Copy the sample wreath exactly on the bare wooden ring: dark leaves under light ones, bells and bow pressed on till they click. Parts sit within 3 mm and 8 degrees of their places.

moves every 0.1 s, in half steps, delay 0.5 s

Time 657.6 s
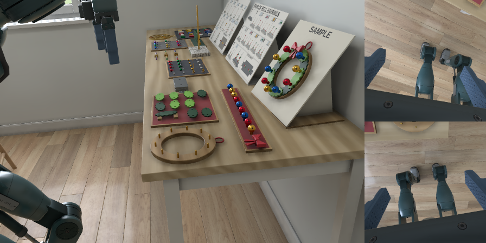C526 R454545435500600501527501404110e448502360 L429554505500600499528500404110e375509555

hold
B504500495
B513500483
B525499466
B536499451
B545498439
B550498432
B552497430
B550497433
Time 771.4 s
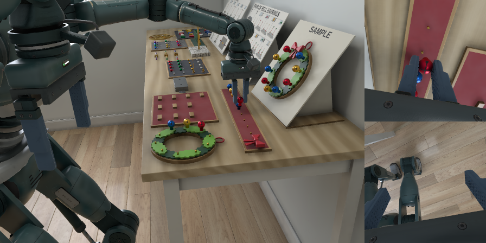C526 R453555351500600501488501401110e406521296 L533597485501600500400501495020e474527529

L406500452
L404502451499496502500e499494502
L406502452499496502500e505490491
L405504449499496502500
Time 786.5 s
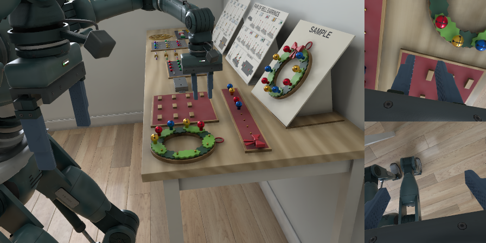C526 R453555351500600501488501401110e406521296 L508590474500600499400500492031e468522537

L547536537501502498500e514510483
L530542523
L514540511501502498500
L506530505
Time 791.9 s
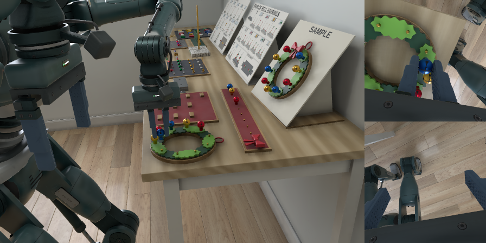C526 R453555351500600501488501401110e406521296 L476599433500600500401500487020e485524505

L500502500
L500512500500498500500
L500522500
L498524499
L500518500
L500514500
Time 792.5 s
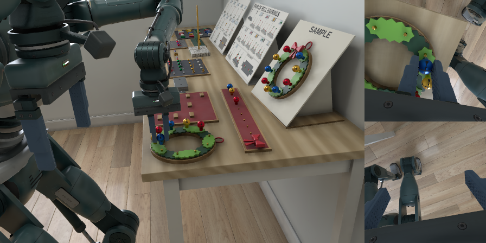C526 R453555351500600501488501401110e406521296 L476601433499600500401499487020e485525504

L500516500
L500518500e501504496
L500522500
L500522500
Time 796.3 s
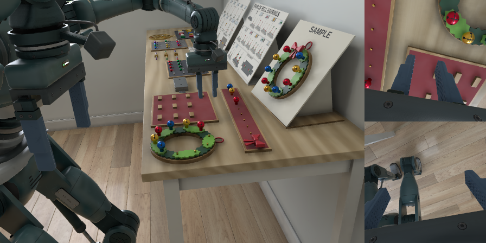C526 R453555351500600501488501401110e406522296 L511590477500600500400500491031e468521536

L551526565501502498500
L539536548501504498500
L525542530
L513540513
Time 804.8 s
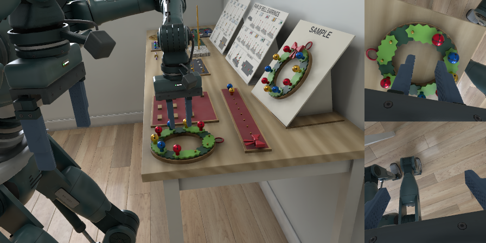C526 R453555351500600501488501401110e406522296 L491591439500600499401500487031e481520514

L548500601
L547500603502502501500
L548500601502502501500
L548500601500504500500e471504531
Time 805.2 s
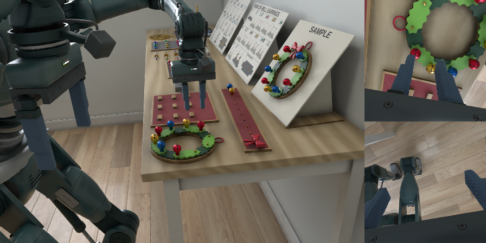C526 R453555351500600501488501401110e406521296 L500590458499600499401499489031e475520527

L548500601e476500524
L548498601501502498500
L547500603503502500500
L547502603501504498500
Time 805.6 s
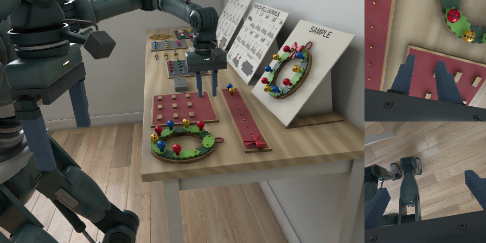C526 R453555351500600501488501401110e406521296 L511590482499600499400499491031e465523540

L546504600
L544514593500502500500
L541524580
L530538559501502498500e514510488
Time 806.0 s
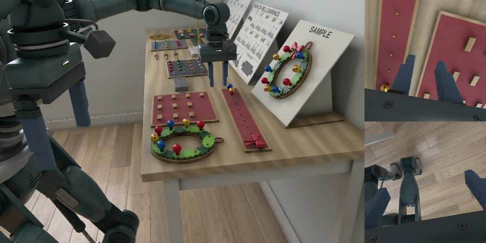C526 R453555351500600501488501401110e406521296 L520590500500600499400500493031e461523544

L520544539501502498500
L511540519
L505532506
L502516501
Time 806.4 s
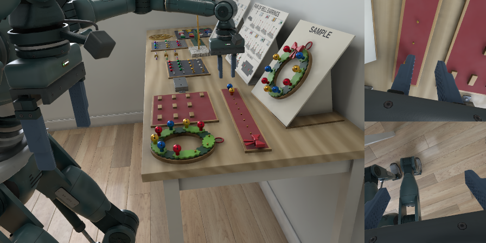C526 R453555351500600501488501401110e406521296 L530592521500600499400500495031e460525545

L500506500
hold
hold
L500518500
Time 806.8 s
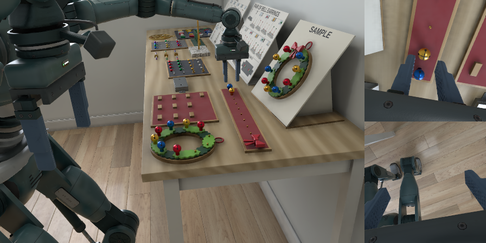C526 R453555351500600501488501401110e406521296 L535600531499600500400499496031e463528543

L500536500
L500542500
L500530500
L500516500
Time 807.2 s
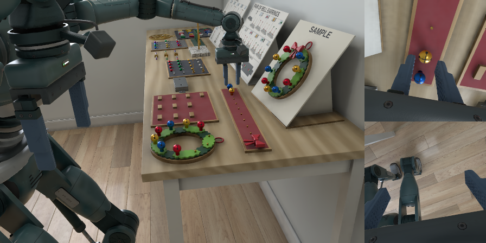C526 R453555351500600501488501401110e406521296 L535602531500600500400500496031e463529543

L500506500
hold
hold
L500500500500502500480
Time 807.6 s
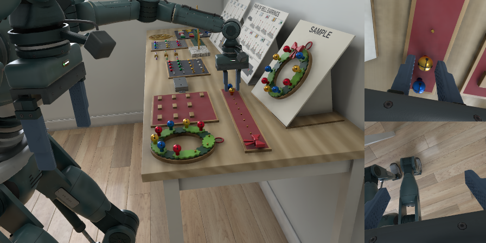C526 R453555351500600501488501401110e406521296 L535609531500600500400500496031e464532542

hold
hold
hold
hold
hold
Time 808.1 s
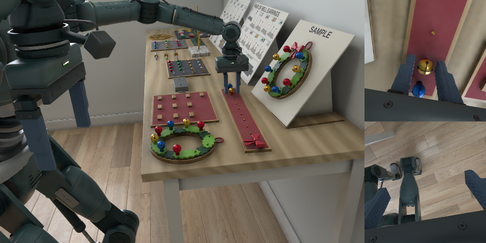C526 R453555351500600501488501401110e406521296 L535610531500600500400500496031e464533542

hold
hold
hold
hold
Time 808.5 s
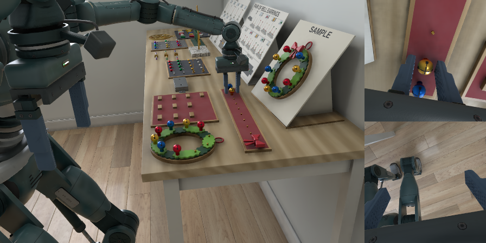C526 R453555351500600501488501401110e406521296 L535610531500600500400500497025e464533542

L498476499
L498450496
L494428482500498500500
L486422463e487462510
L477434439500498500500
L468454417500496500500
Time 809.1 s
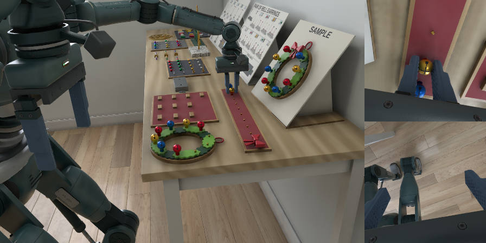C526 R453555351500600501488501401110e406521296 L535610531500600500400500497020e464533542

L465476405
L464490400499498502500
L463498398499498502500e518492484
L463500395499498502500e523488477
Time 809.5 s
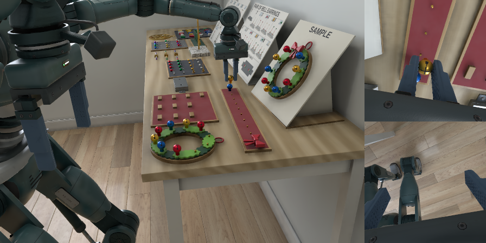C526 R453555351500600501488501401110e406521296 L533595526501600500400501496020e462527544

L463500395499498502500e527492473
L462502399499496502500e530496468
L463500398e531492463
L463500398e534490456
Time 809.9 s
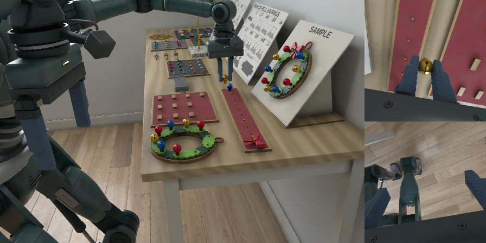C526 R453555351500600501488501401110e406522296 L525590506500600500400500493020e461524544

L463500398500498500500
L463500398
L462502396497496500500
L462502396
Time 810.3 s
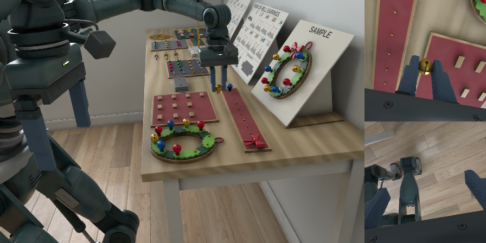C526 R453555351500600501488501401110e406521296 L517590481500600500400500491020e468521537

L463500398500498500500e534490430
L462504399500498500500e533492422
L466512407e528500425
L470524418497498500500
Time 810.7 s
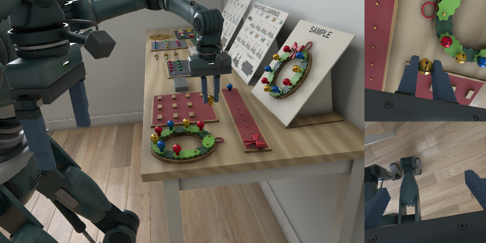C526 R453555351500600501488501401110e406522296 L509590459500600500401500489020e476521525

L480534438
L486540459500498500500
L493538479
L496530492
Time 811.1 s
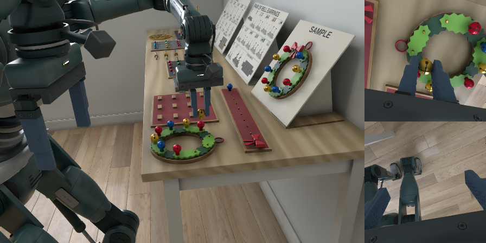C526 R453555351500600501488501401110e406521296 L502591441500600500401499488020e482519513

L498518499
hold
hold
hold
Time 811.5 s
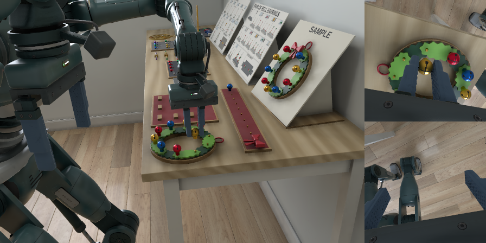C526 R453555351500600501488501401110e406521296 L497599429499600499401499486020e486524500

L502512501
L503522500
L501524498
L501516498
L500514500
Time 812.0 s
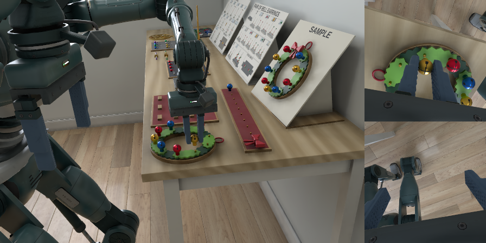C526 R453555351500600501488501401110e406521296 L497601429499600499401499486020e486526500

L499516502
L499522502
L500524500e501508496
L500522500e501506496
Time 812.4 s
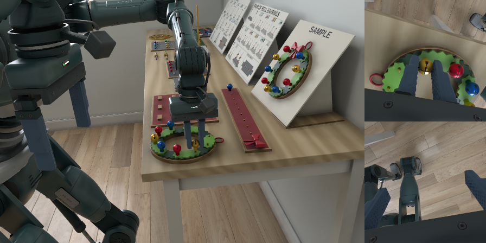C526 R453555351500600501488501401110e406521296 L498605429499600499401499486020e486528499

L500520500e500508497
L500514500e500504500
L500506500
L500500500
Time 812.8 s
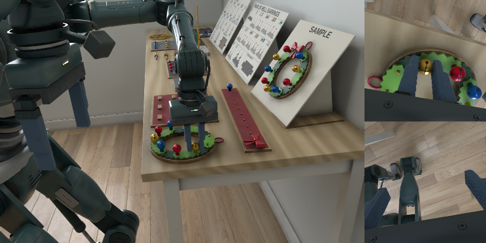C526 R453555351500600501488501401110e406521296 L497607429499600499401499486020e486529499

L500496500
hold
hold
hold
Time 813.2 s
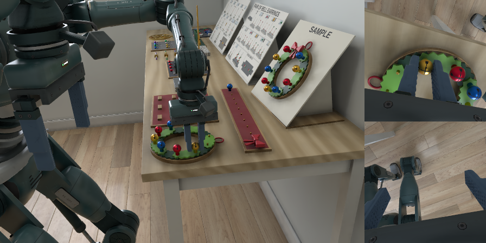C526 R452555351500600501488501401110e406522296 L497607429500600499401499486020e486528499

hold
L500500500
L500502500500498500511
hold
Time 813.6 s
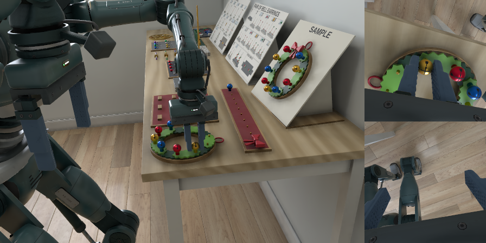C526 R453555351500600501488501401110e406521296 L497606429499600499401499486020e486528499

L500500500500500500500
hold
L500496500
L499474502
L501448506
L509432527
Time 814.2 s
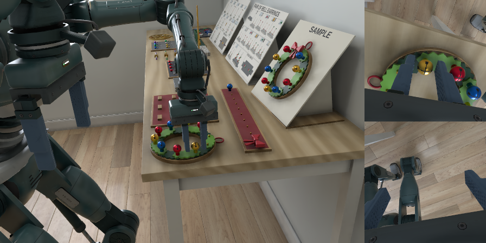C526 R453555351500600501488501401110e406521296 L497607428500600499401499486031e486528499

L518434555500502500500
L527452582e476470573
L532472599502504501500e470478581
L535488608
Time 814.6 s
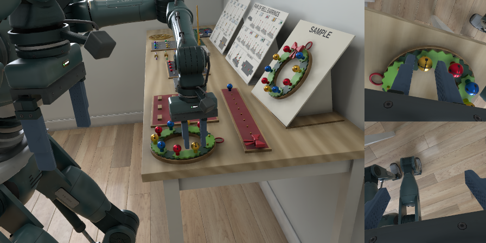C526 R453555351500600501488501401110e406521296 L497603429500600499401499486031e486527500

L535496611502502501500
L537500612500502500500
L537502612500504500500
L535502611e456506562
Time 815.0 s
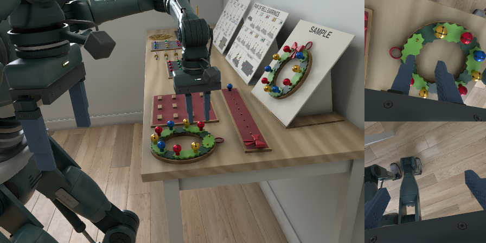C526 R453555351500600501488501401110e406522296 L503591444500600499401500487031e481519515

L536500610503502500500e461502550
L538498608503502500500e464504543
L536500610500502500500e465506539
L535502611500502500500e465506536
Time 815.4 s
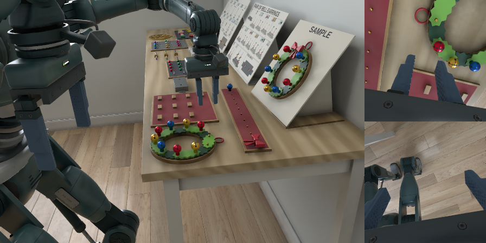C526 R453555351500600501488501401110e406522296 L509590465500600499401499489031e475520528

L535500611501502498500e469508529
L536498610501504498500e474506523
L535500608e482508516
L536500610502502501500e491508508
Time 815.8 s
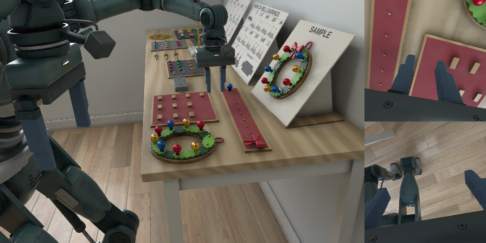C526 R453555351500600501488501401110e406521296 L518590491499600499400499491031e464522541

L535504608502502501500e495506503
L532512601501504498500e507508498
L530524592e506512495
L523536568501502498500e512516491
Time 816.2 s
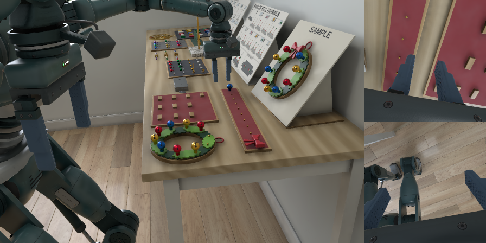C526 R453555351500600501488501401110e406522296 L524590511500600499400500493031e460523546

L517544544
L510542520
L504534508
L502518501
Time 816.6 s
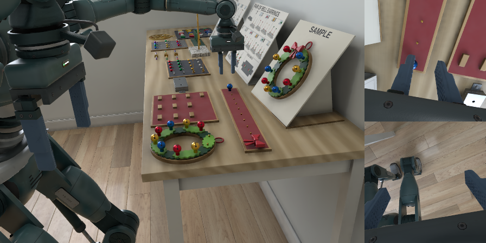C526 R453555351500600501488501401110e406522296 L532593535500600499400500495031e459526546

L502506501
hold
hold
L500520500
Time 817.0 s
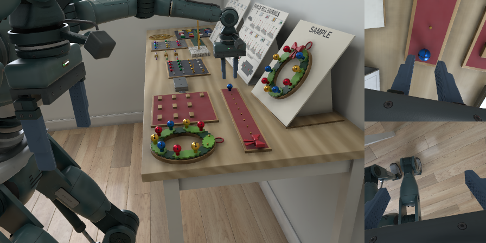C526 R453555351500600501488501401110e406521296 L534600542500600500400500496031e461529545

L500538500
L500540500
L500530500
L500516500
L500508500
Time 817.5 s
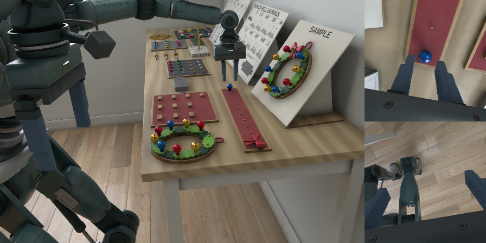C526 R453555351500600501488501401110e406521296 L534602542500600500400500496031e462530544

hold
hold
L500498500500500500480
hold
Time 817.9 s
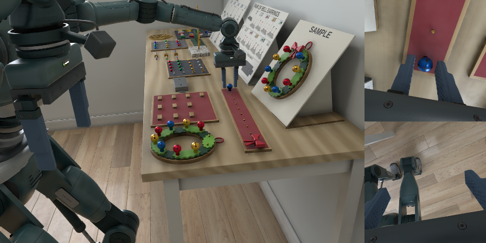C526 R453555351500600501488501401110e406521296 L534609542500600500400500496031e463533543

L500500500
hold
hold
hold
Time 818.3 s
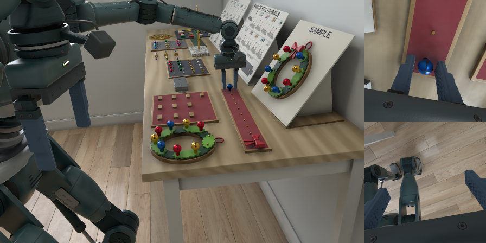C526 R453555351500600501488501401110e406521296 L534610542500600500400500496031e463533543

L498476499
L498450496
L495428484e488466509
L491422463499498502500e488460509
L482434435
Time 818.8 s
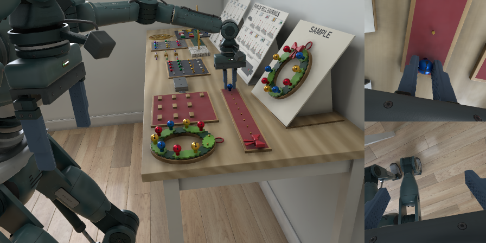C526 R453555351500600501488501401110e406521296 L534610542500600500400500496020e463533543

L475454415500498500500
L472474402500496500500
L472490397
L471500394499498502500
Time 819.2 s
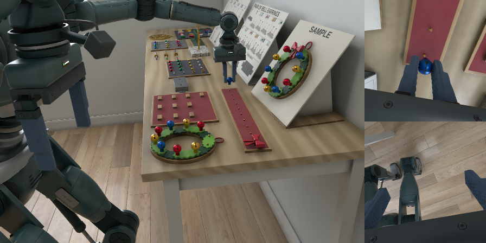C526 R453555351500600501488501401110e406521296 L534601540500600500400500496020e461529545

L471502394499498502500e519490482
L471500394e523486477
L471500394500496500500
L471500394
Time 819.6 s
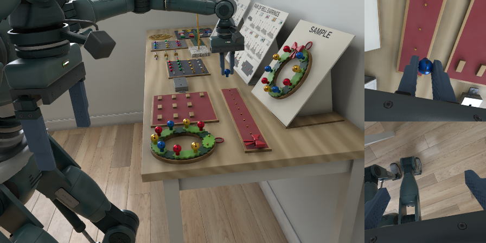C526 R453555351500600501488501401110e406521296 L529590521500600500400500493020e459524546

L473500395
L471500394499498502500e537492456
L471502394499496502500e538492451
L471500394e540490442
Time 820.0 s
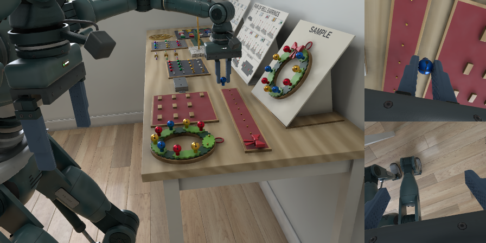C526 R453555351500600501488501401110e406522296 L523590502500600500400500492020e462522543

L471500394498498499500
L471500394498496499500
L472504397
L474514403500498500500e531502431
